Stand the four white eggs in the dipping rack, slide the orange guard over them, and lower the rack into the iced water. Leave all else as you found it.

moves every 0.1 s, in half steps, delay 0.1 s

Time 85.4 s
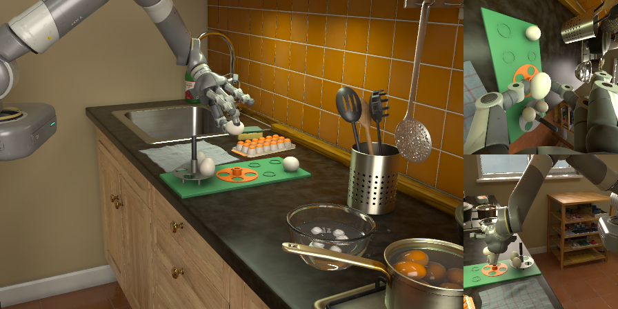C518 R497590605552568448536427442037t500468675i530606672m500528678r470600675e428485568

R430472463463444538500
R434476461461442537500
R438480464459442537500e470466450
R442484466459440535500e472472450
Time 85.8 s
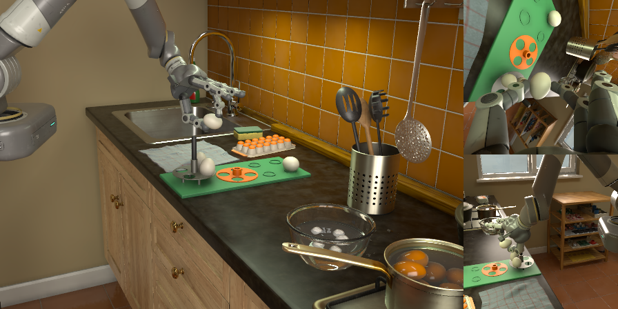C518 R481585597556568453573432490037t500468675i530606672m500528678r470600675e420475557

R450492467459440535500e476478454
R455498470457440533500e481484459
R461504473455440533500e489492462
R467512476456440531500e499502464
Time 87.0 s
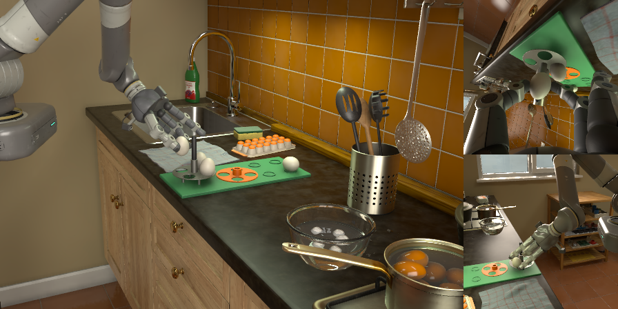C518 R465603585565568466533514593037t500468675i530606672m500528678r470600675e431485541

R500510500
hold
hold
R498500500
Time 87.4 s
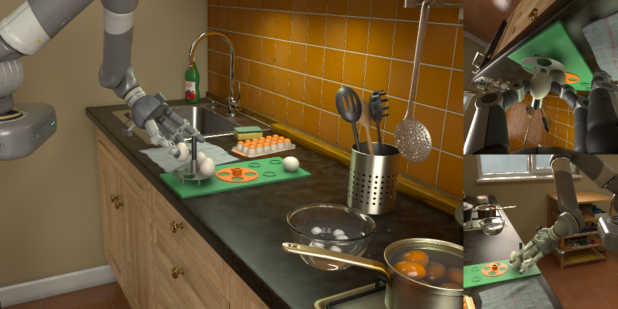C518 R465605585565568467533514593037t500468675i530606672m500528678r470600675e431486542

R498510500
R496522499
R498528500
R498530500e521526507
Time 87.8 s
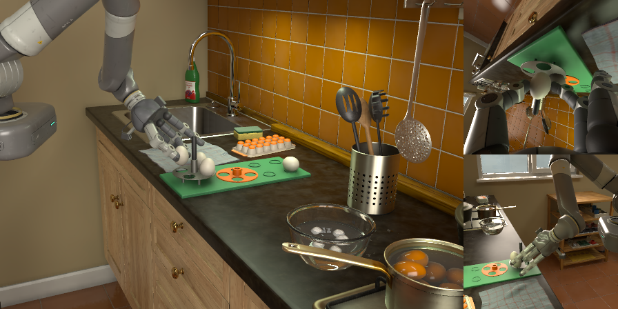C518 R465610585565568466533515593037t500468675i530606672m500528678r470600675e434489544

R498526500e520526505
R500520500t500506499i500501499m500491498
R500512500t500502499i500501500m500497499
Rt500499500i500501500m500501500
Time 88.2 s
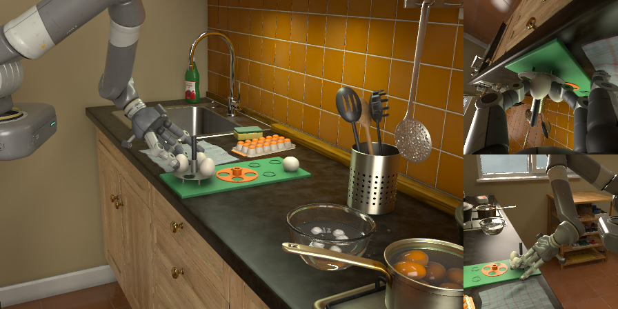C518 R465614585565568466533514593038t500468676i530605672m500528678r470600675e437493545

Rt500498500m500502500
Rt500497500m500503500
Rt500495500m500504500
R500500500t500495500i500508494m500506500r500512493
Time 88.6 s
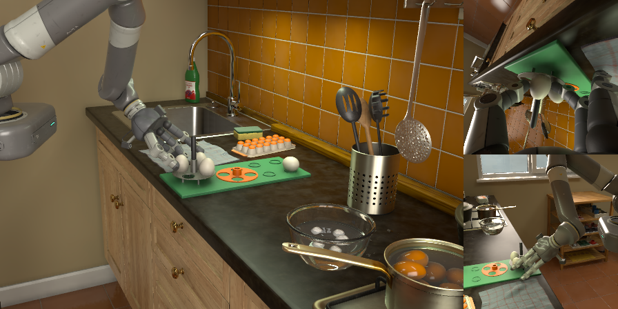C518 R465614585565568467533514593043t500465676i530605672m500531678r470600675e437493545

Rt500497500i500507495r500515491
Ri500514490m500504500r500513491
Ri500512491m500503500r500508494
Ri500509493m500503500r500506496
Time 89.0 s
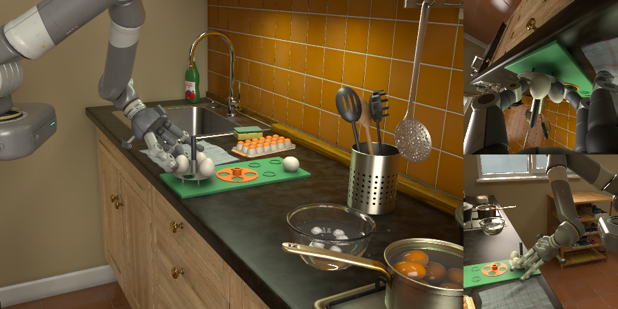C518 R465614585565568467533514593050t500462676i530614666m500535678r470612667e437493545

Ri500505496r500507494
Ri500505496
Rr500508493
Ri500505496m500502501
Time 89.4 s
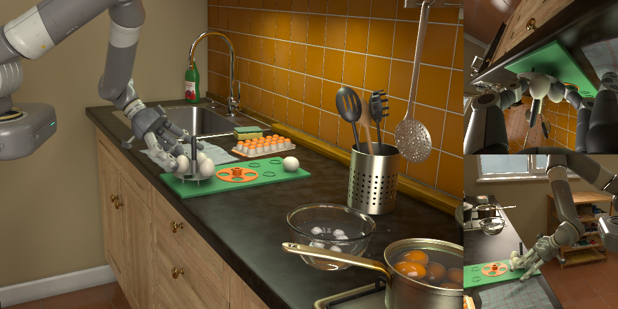C518 R465614585565568467533514593051t500462676i530620661m500536678r470621660e437493545

Ri500505495
hold
Ri500504496r500501499
Ri500503497
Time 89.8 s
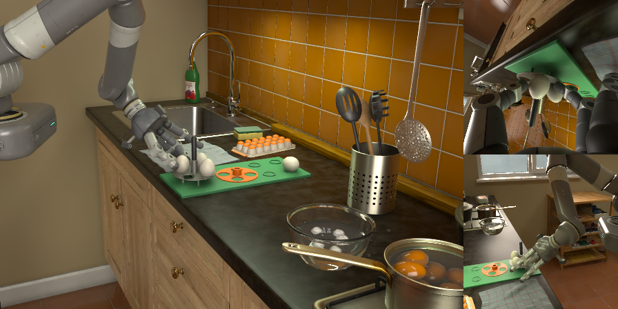C518 R465614585565568467533514593051t500462676i530620661m500536678r470624657e437493545

R500492500t500499500i500503497m500503500
R500474500
R502448500502502498500i500503497m500501500e466460480
R508424501506508497500i500506495m500499500e449444471
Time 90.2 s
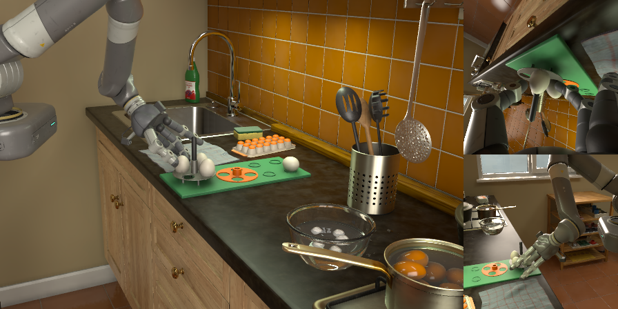C518 R465606585565568467534513593054t500462676i530618663m500539678r470624657e433488543

R518414502517522492500e441436476
R527414508528538484500i500505496e439440486
R537422509537550479500i500503497m500499500e448452499
R545432512542558475500e461464509
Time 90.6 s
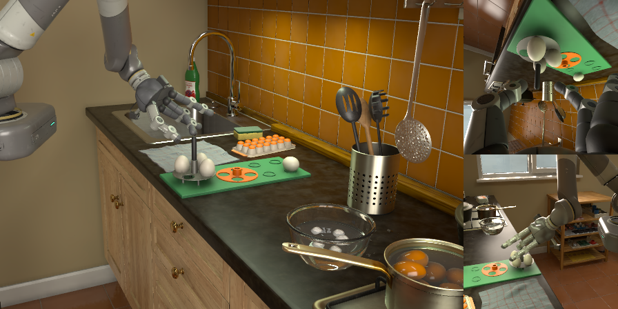C518 R472587587563568463562485577053t500461676i530623658m500537678r470625657e420475539

R551442513544560473500e474476517
R555452513542558473500e483486522
R561458514542558471500e495494526
R564464516542560469500e504502529
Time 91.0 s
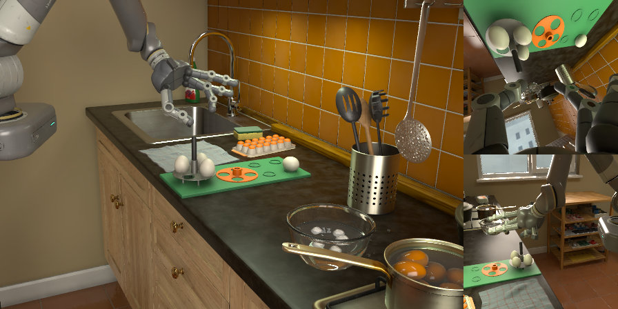C518 R482578589559568457580454538053t500461676i530624657m500537678r470625657e416472544

R568470517540558469500e512508532
R570476517538558469500e520514533
R572482517539558467500e526520536
R572488517537558464500e529526538
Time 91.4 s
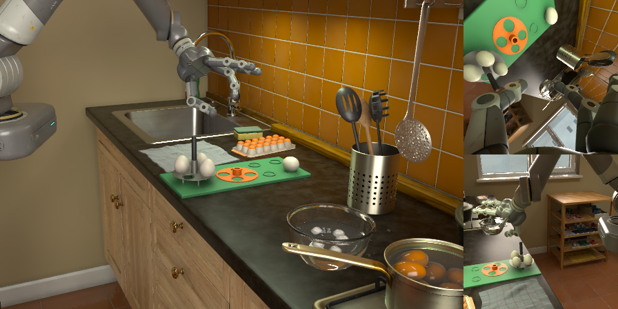C518 R498572593555569452571432483053t500461676i530625657m500537678r470625657e420475551

R574494518537558464500e533532541
R574502520537558464500e535536543
R572508519535558462500e535540545
R572514517533556460500e534546547
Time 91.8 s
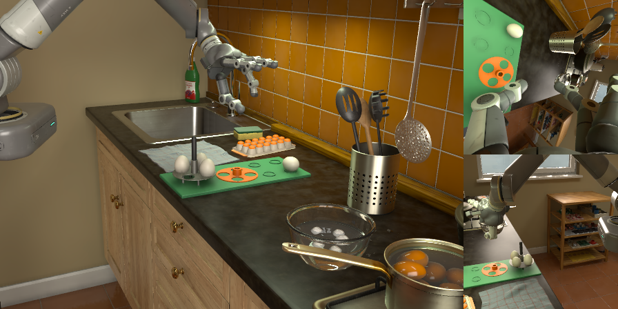C518 R517573597549568446525429434053t500461676i530625657m500537678r470625657e428483561

R570520517533558460500e534550549
R566526517533558460500e532554550
R562534516532558458500e530560550
R559542514532558458500
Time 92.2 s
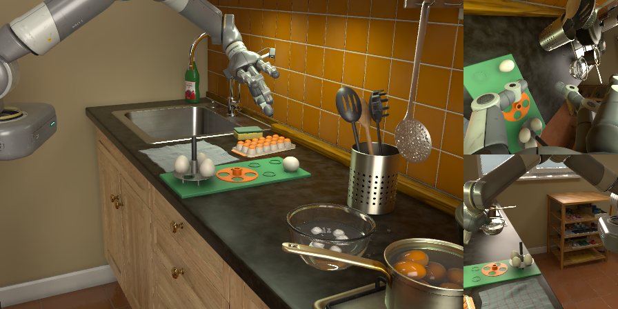C518 R531579601544568441470449419053t500461676i530625657m500537678r470625657e436496573

R553548513532558458500
R547554512530558457500
R541564511525552459500
R533576508521544464500
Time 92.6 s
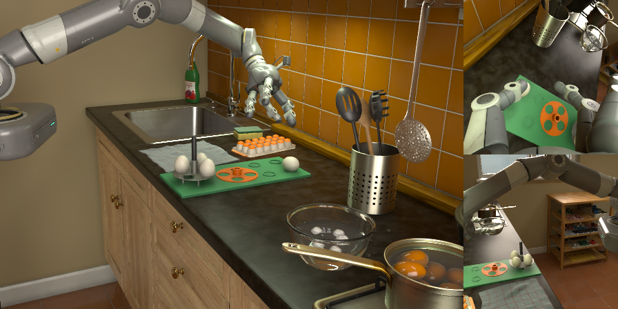C518 R541592603539568438426482435053t500461676i530625657m500537678r470625657e442514585

R524576505515530474500
R514562502508516487500
R504540501503506494500
R500522500
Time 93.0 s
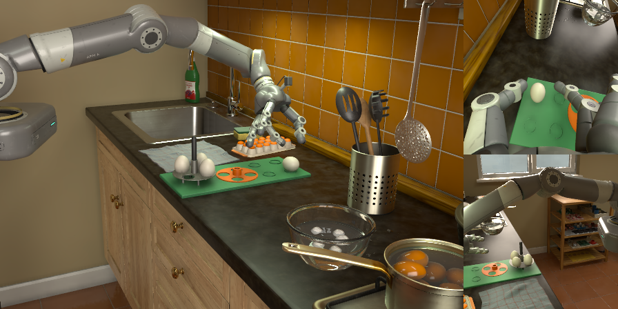C518 R544604604537568437418493444053t500461676i530625657m500537678r470625657e444527590

R500510500
hold
hold
hold
hold
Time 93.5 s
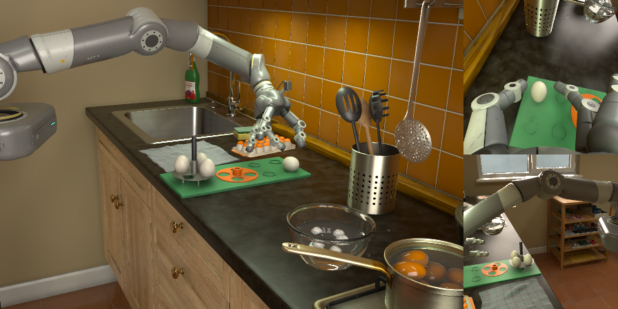C518 R544605604538568437418493443053t500461676i530625657m500537678r470625657e444527590

hold
R498516498
R496534498
R498546500
R500548500m500499500
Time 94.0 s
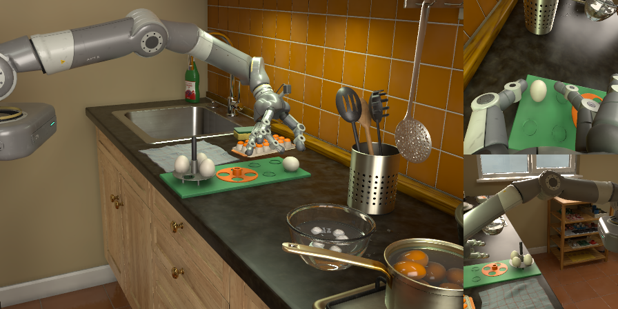C518 R544612604538568437418493443053t500461676i530625657m500537678r470625657e445530590

R498542500t500503500i500498502m500494499r500498502
R500528500i500501500m500496500r500501500
R500516500t500504500m500495500
R500506500t500504500m500496500
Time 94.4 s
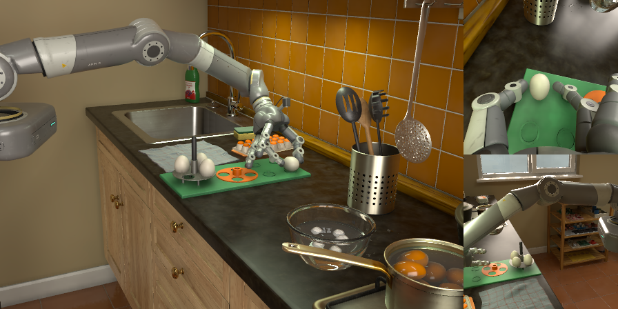C518 R544619604538568437418493443046t500464676i530625657m500533678r470625657e445535591

R500502500t500504500m500495500
R500502500t500504500m500496500
Rt500504500m500497500r500501499
Rt500501500i500499500m500496499
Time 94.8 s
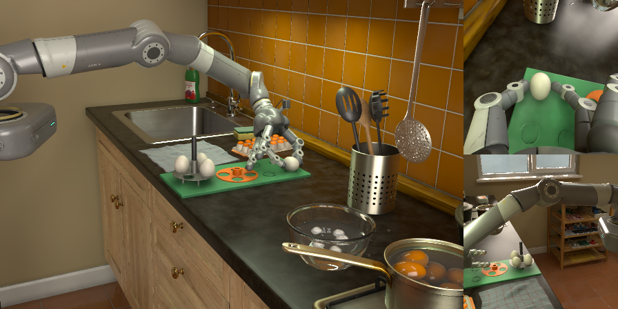C518 R544619604538568437418493443040t500467676i530624657m500530678r470623658e445535591

Rt500504499i500497502m500491498r500498502
Rt500506498i500493506m500487496r500494505
R500498500i500493506m500489497r500491507
R500480500t500508498i500494505m500488497r500490507
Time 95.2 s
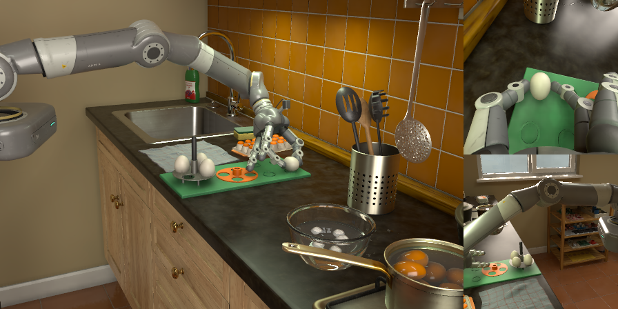C518 R544619604538568437418493443037t500467676i530616664m500528678r470619662e445535591

R498462500500496502500i500494504r500493505
R489454494495478509500
R479456489488460517500i500498501r500501499
R476458485483450520500
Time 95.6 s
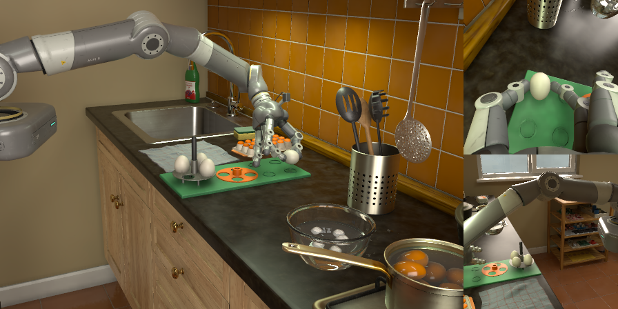C518 R542610603544568441429485431037t500467676i530605672m500528678r470605672e444521586

R472462484481440524500
R470464484476432527500e483412427
R464464481472428527500i500504497e478418423
R458464478468426526500e470418423
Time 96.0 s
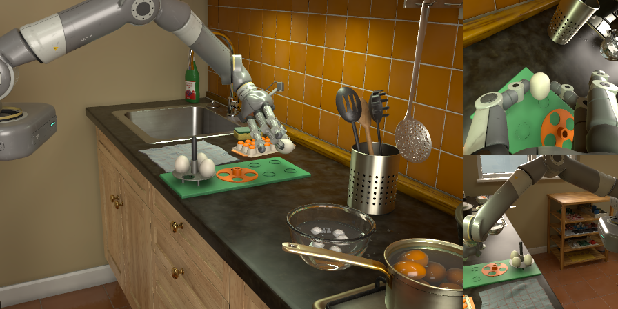C518 R535602600558568455477460411037t500467676i530603673m500528678r470603673e439500571

R454462478467424524500e461420424
R453462476467424520500e453424423
R451464473465424518500e447430427
R449464473462424515500e441434430
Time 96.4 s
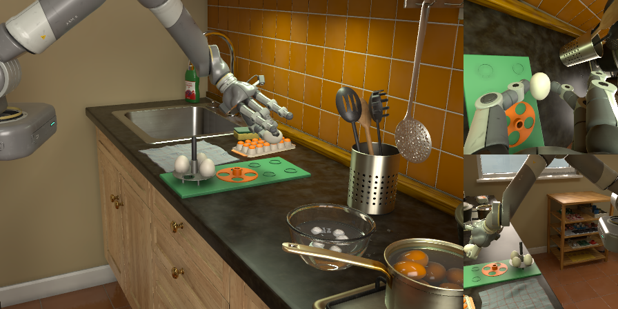C518 R525593595569568475535438430037t500467676i530602674m500528678r470603673e429483554

R447464471462424511500
R445466471463424509500
R446468469461424505500
R447468471462424501500e419448459
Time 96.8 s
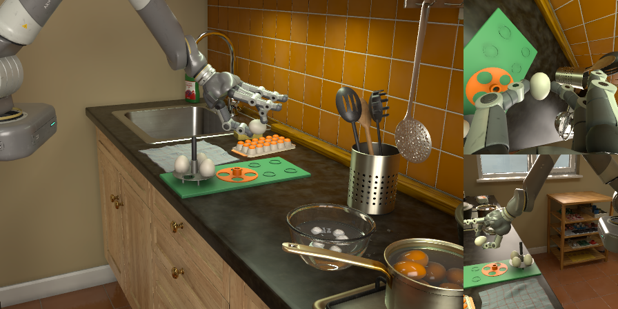C518 R513585589574568497566427483037t500467676i530602674m500528678r470603673e412469542

R449472471464428499500e420456463
R451476472464430497500e425464470
R459480477470438496500e439476470
R466486480476450495500
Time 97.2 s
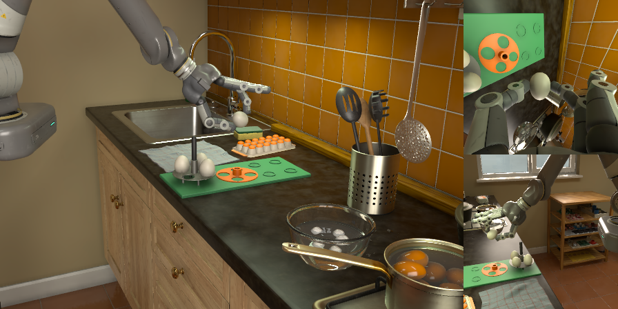C518 R501580584571568518559429539037t500467676i530602674m500528678r470603673e396461535

R470488480479456493500
R474488483481456491500
R474490485481456491500
R476492483481456491500
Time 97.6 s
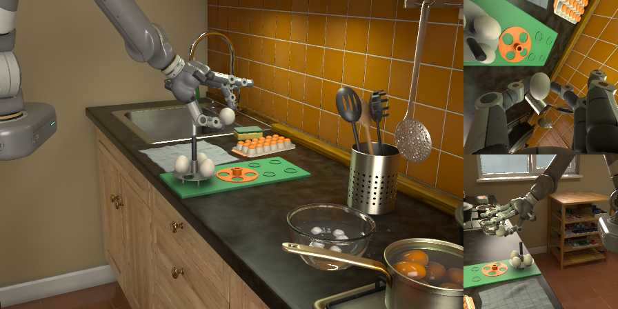C518 R493578581566569530536436568037t500467676i530602674m500528678r470603673e388460525

R476492483481454490500
R472492482480446485500
R467494478476438481500
R465498475475432479500
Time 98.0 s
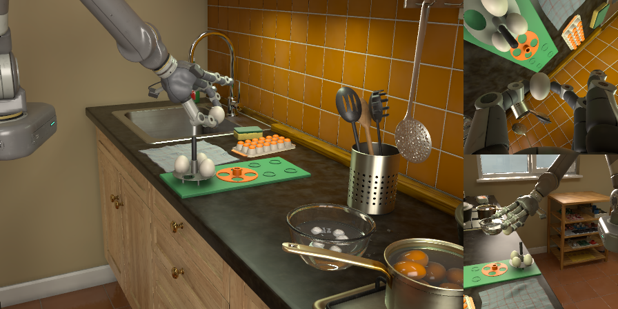C518 R486577577558569544496449586037t500467676i530602674m500528678r470603674e382466506

R465504477473426474500
R468510480476424471500
R472516482480426471500
R476524483482430471500e502610405
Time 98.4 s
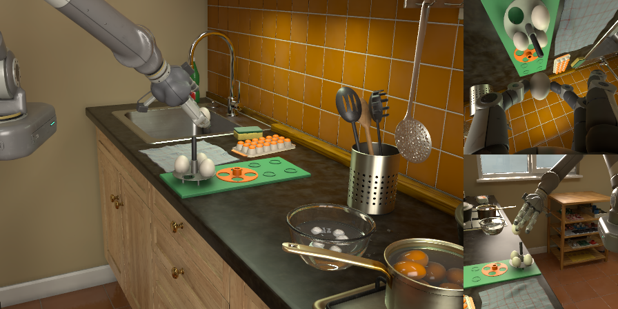C518 R478579573545569558445470578037t500467676i530602674m500528678r470603674e378486479

R480534485484432472500
R481546490485436472500
R485570490491450479500e527608449
R489588494494468485500e530590468
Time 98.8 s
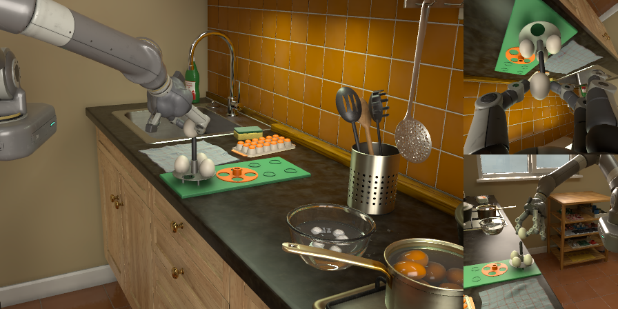C518 R472591570526569568408496539037t500467676i530602674m500528678r470603674e381510465

R494578499497486494500e526556485
R498558502e521528497
R500534500500500500500e514510502
R500516498e506500503
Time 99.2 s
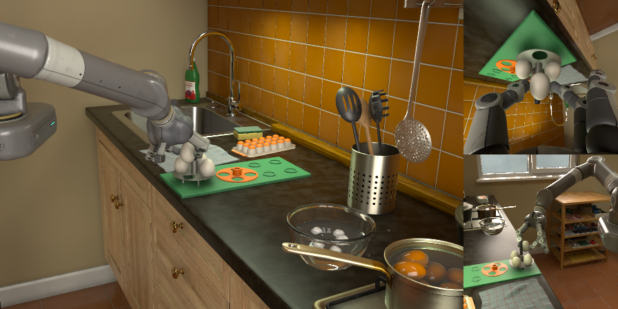C518 R471604570524568569406499533037t500467676i530602674m500528678r470603674e386520462

R500506500e504498502
hold
hold
R500500498
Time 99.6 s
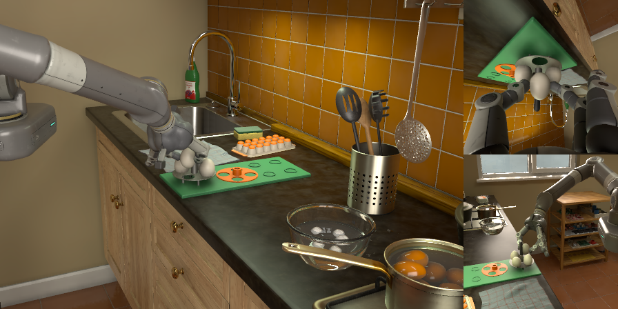C518 R471605570524568569406500533037t500467676i530602674m500528678r470603674e386519462

R499510496500506500500
R499520492500508500500
R499526494500506500500
R499530496500504500500
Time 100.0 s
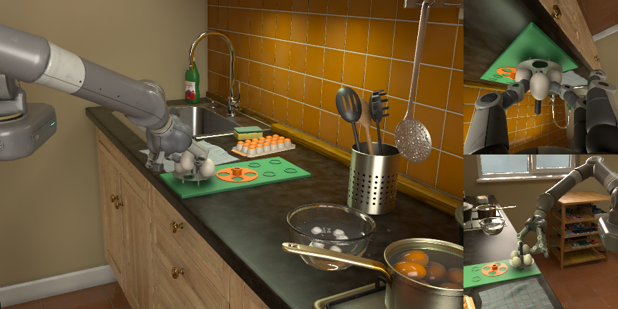C518 R471609569527568568407499537037t500467676i530602674m500528678r470603674e386520462

R500526500
R500520500t500506499i500505497m500492498r500504497
R500512500t500502499i500502499m500497499r500502499
Rt500499500i500501500m500501500r500501500
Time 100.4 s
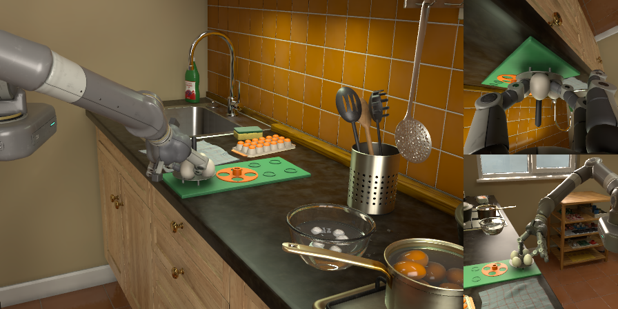C518 R471614568527568568407500538038t500467676i530603674m500528678r470602674e388521462

Rt500498500m500502500
Rt500497500m500503500
R500502500t500496500i500498501m500504500r500499500
Rt500495500i500511493m500506500r500511493
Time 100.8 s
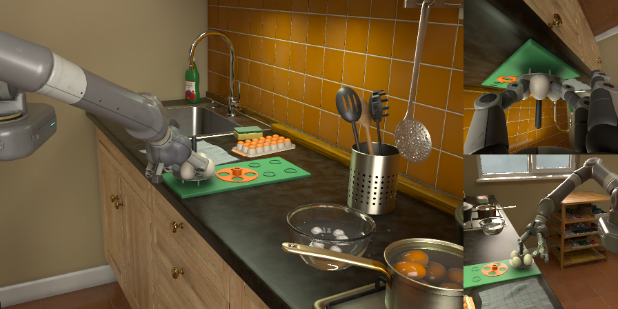C518 R471614568527568568407500538043t500465676i530602674m500531678r470603673e388521462

R500500500t500497500i500517489r500514491
Rt500499500r500513491
R500488500t500499500i500511492m500502500r500508494
R500470500i500509492r500508493
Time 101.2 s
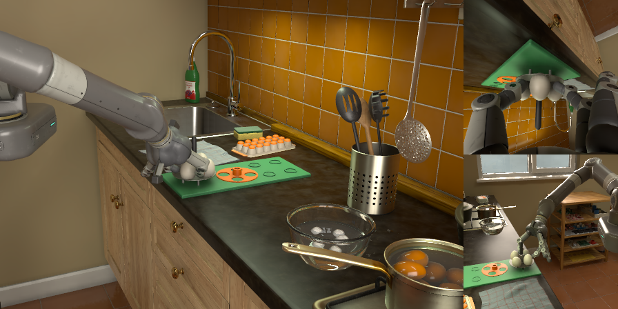C518 R471614568527568568407500538051t500462676i530615665m500536678r470615665e387521462

R500456502492500503500i500505495r500508493
R503448508479500509500i500505495r500505496e519410543
R506454517470500514500e539386572
R508466519464500515500r500504496e548380593
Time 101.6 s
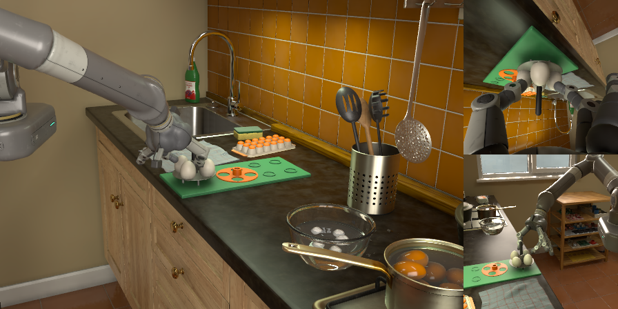C518 R472603570523579557408499538052t500461676i530623658m500537678r470622659e391503471

R508472519462500515500e551390605
R509476521460500515500
R511478524459500517500
R511480526459500517500
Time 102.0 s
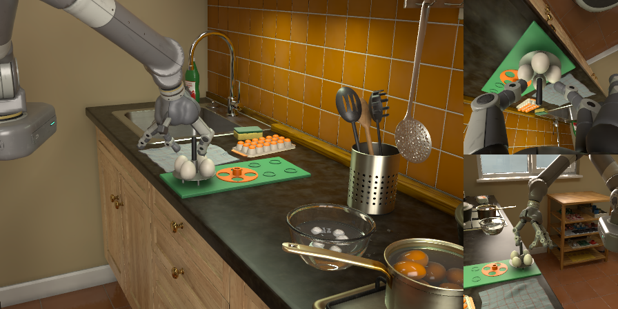C518 R473598574512594531408499538052t500461676i530624657m500537678r470624657e402482496

R511482526460500515500
R511486526460500515500
R511490526462500515500
R511492524462500513500
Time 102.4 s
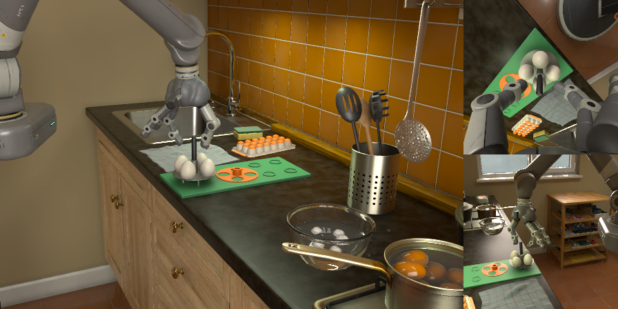C518 R475595579500600502408499539052t500461676i530624657m500537678r470624657e413476518

R509496523462500513500
R509498525462500513500
R509502525462500513500
R509506523460500515500
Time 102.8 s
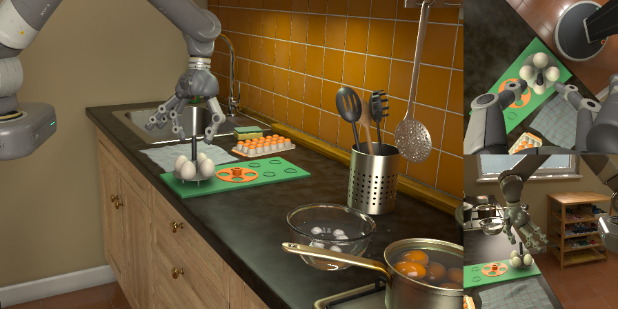C518 R477594584490596474408501539052t500461676i530624657m500537678r470624657e425480539

R509510523458500515500
R509512523458500515500
R510516519458498515500
R508520517458498515500
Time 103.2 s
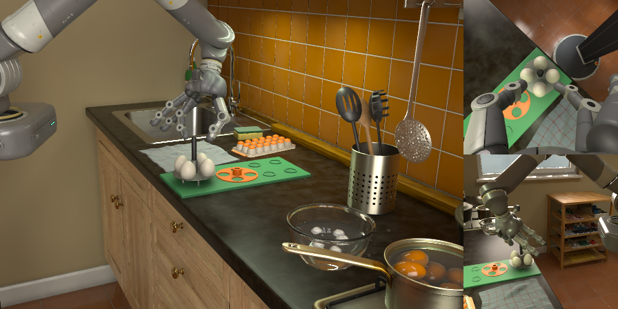C518 R479595588481584449408502539052t500461676i530624657m500537678r470624657e435491562

R506524515460500513500
R505528511466500510500
R503530506475498507500
R500522502485498504500
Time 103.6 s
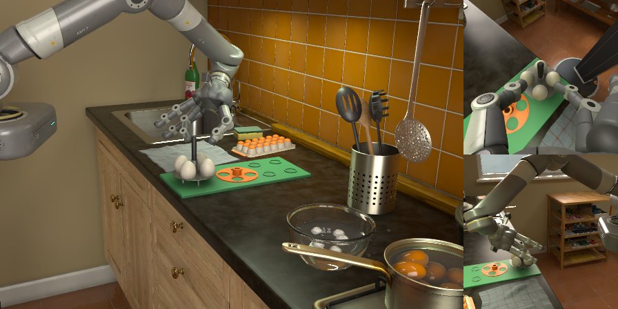C518 R480599591474566429408504538052t500461676i530624657m500537678r470624657e439505580

R500514500
Re506510497
R500504498500500500500
hold
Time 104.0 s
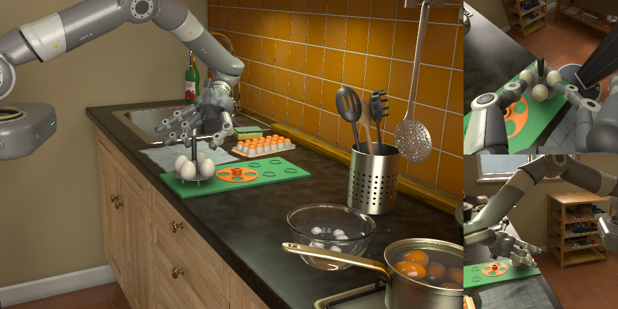C518 R480602591473562426407504537052t500461676i530624657m500537678r470624657e440507582

hold
R500514498499500504500
R500530498501502508500
R502542498
